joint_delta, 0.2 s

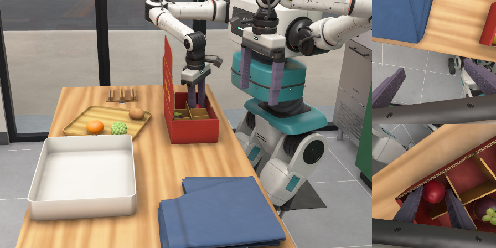R joints 92 19 -100 116 -86 84 -25, 303 -48 37, -11 -7 -99, 84 52 -13, 50. L joints -4 117 22 116 122 -92 33, 339 365 249, 0 0 -100, 0 -100 0, 128. Torso joints 314. Base. Camera 1058 1345 691, -41 -81 -41, -90 44 3

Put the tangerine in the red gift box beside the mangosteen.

R516503518504523514501508 L501500500500500500500500
